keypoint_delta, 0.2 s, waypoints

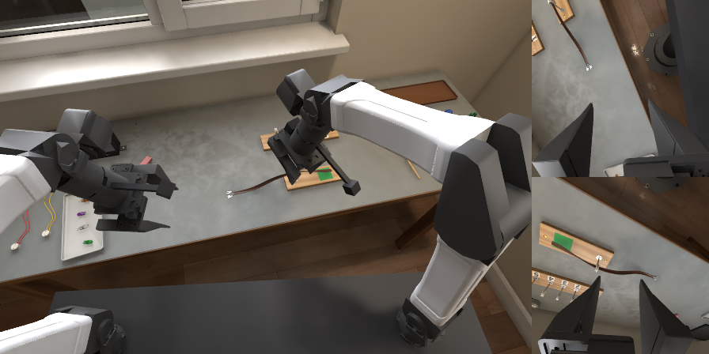R 83 557 358, -19 96 20, -81 -4 -58, 53. L -191 503 251, 29 94 17, -9 20 -97, 75. Camera 712, 0 84 54, 100 0 0

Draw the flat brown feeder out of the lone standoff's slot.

R483513513487491519526509493
